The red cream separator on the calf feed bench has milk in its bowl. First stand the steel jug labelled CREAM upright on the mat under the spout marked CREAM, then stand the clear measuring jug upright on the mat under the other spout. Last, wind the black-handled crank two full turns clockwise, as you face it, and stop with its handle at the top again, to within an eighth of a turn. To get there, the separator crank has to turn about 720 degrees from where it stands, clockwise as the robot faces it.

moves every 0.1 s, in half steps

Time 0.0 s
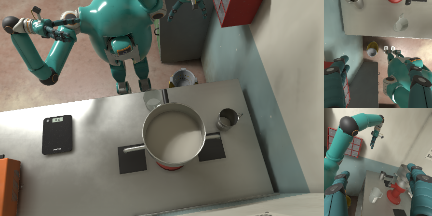C569 R409680406600507499501460408126t500425646i512574647m488574647e354749389 L528684423500600500401500485126t500575645i512426647m488426647e471662455

hold
hold
L504502497500498500500
L507506495498494500500
L513508491498490502500
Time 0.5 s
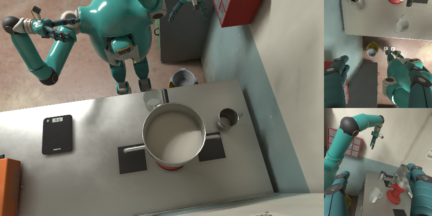C569 R409680406600507498501460408126t500425646i512574647m488574647e354749389 L529684423500600500402499482126t500575645i512426647m488426647e471662454

L518510488496488503500e514506477
L525514483495484503500e516510470
L531518480495480503500e519514464
L535522479495476503500e524516458
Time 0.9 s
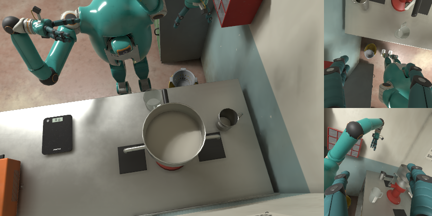C569 R409680406600507498501461408126t500425646i512574647m488574647e354749389 L535687419497600496405496469126t500575645i512426647m488426647e475664448

L540522478494472501500e522520459
L546524477494470501500e529526451
L552526475492466500500e531530449
L558528476491464498500e534532444
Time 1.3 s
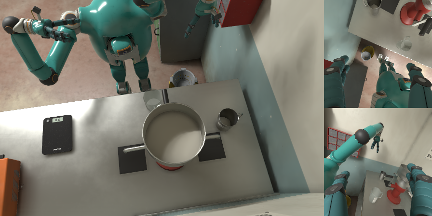C569 R409680406600507498501461408126t500425646i512574647m488574647e354749389 L545693414499600490415494448126t500575645i512426647m488426647e481669438

L563526477491462496500e538538447
L567528478492460491500e542546443
L571528480492458489500e542554443
L574524481491458485500e544558446
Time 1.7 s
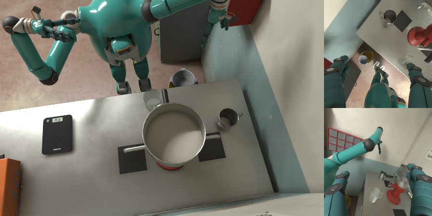C569 R409680406600507498501460408126t500425646i512574647m488574647e354749389 L560698409509598485434495425126t500575645i512426647m488426647e490679426

L576524481492460481500e546564446
L576520483491460477500e549570449
L576520483493462475500e551578451
L574514483494464471500e553580459
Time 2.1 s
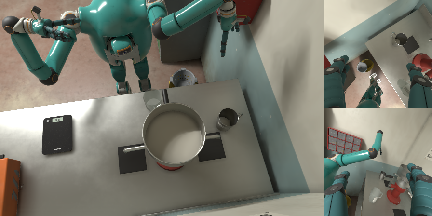C569 R409680406600507498501460408126t500425646i512574647m488574647e354749389 L577702406531594486458500409126t500575645i512426647m488426647e501694416

L571516480496468468500e554590463
L565510477497474466500e553590471
L558512472499478465500e555596477
L552516463501482463500e554600483
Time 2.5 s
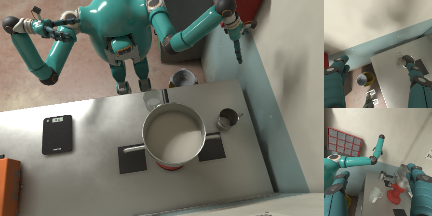C569 R409680406600507498501461408126t500425646i512574647m488574647e354749389 L591704401556583493477507403126t500575645i512426647m488426647e513713409

L546518456503488463500e554602493
L539522449503492463500e555602501
L531524441500496461500e557600511
L524520436495500462500e557590521
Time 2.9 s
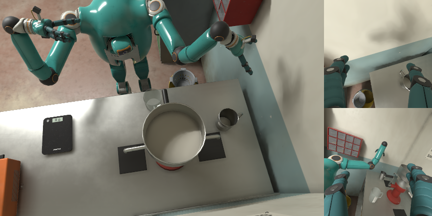C569 R409680406600507498501460408126t500425646i512574647m488574647e354749389 L599708389577564498486514402126t500575645i512426647m488426647e525735409

L513512434487504464500e559574531
L503508434479508467500e560562535
L495500434474512473500e558544537
L487500435473516479500e554530538
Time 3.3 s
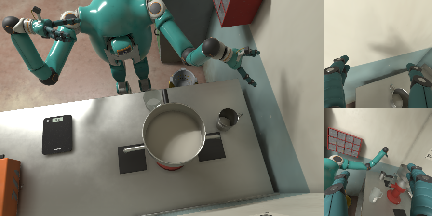C569 R409680406600507498501461408126t500425646i512574647m488574647e354749389 L600709374589543485482503402126t500575645i512426647m488426647e537748416

L477510437479520486500e551522539
L471526436484522493500e546518538
L467546437491524498500e542518537
L466562442496526503500e536518536
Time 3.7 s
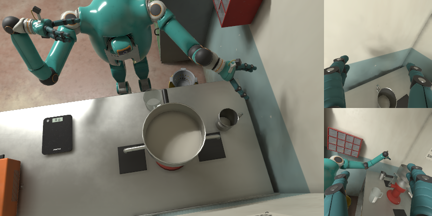C569 R409680406600507499501461408126t500425646i512574647m488574647e354749389 L593716360587536467466496406126t500575645i512426647m488426647e547753425

L466574450501524506500e534516536
L466584460504520509500e531514535
L467594468509518513500e527514533
L471594475509516515500e525510532
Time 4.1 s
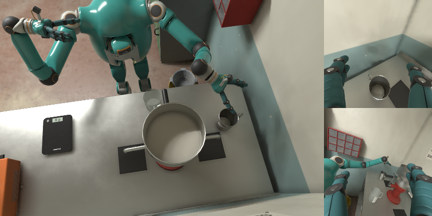C569 R409680406600507499501460408126t500425646i512574647m488574647e354749389 L586736351579544457453497412126t500575645i512426647m488426647e553756432

L473592485509512516500e522508530
L476590494511510516500e520508527
L480582502511508514500e517506525
L483574505511506514500e514504522
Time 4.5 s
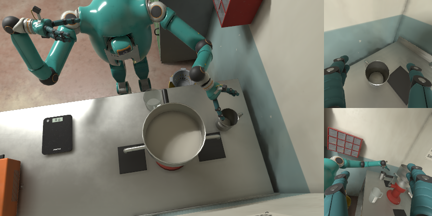C569 R409680406600507499501460408126t500425646i512574647m488574647e354749390 L581755350570556456448499415126t500575645i512426647m488426647e558758438

L485566507511504512500e514502518
L487556509508502511500e511502514
L491544508508500509500e508502511
L493528505505500507500e504500507
